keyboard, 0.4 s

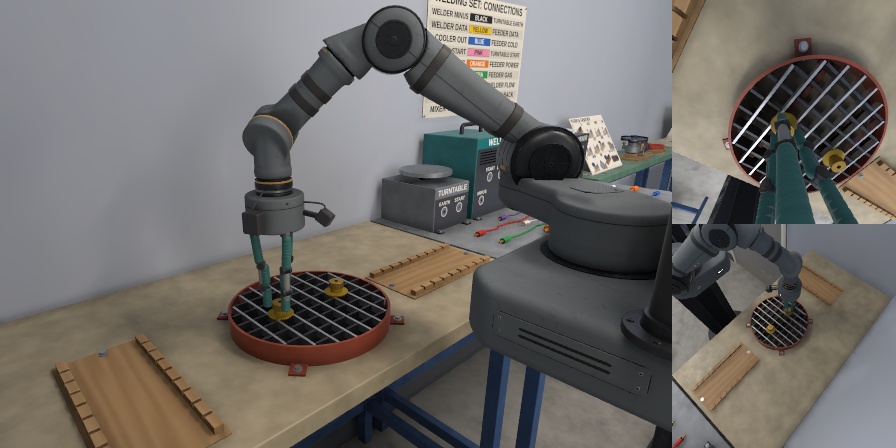R -104 374 742, 1 100 0, -54 0 84, 28. Base. Camera 440, 0 30 95, 100 1 0

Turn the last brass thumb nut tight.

> i1 e46 x28
